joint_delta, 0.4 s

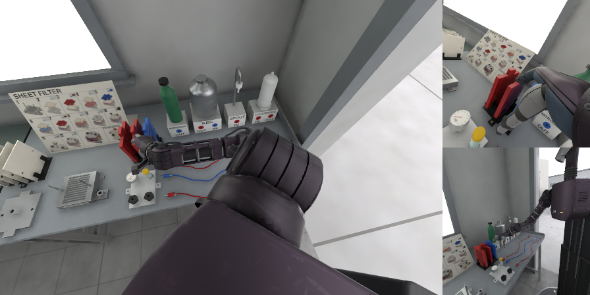R joints 12 40 -37 115 -13 -63 86, 506 -182 1017, 45 15 -88, 83 -44 35, 81, tips 13 -11 103, 20 89 104, 5 90 105, -8 34 55, -18 32 50. Torso joints 854. Base. Head -61 59. Camera 84 -62 1560, 26 -45 -85, -87 -49 0

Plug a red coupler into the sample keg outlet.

R414519553523540400643500t500500500i500500500m500500500r500500500l500500500 B500500500 E500500
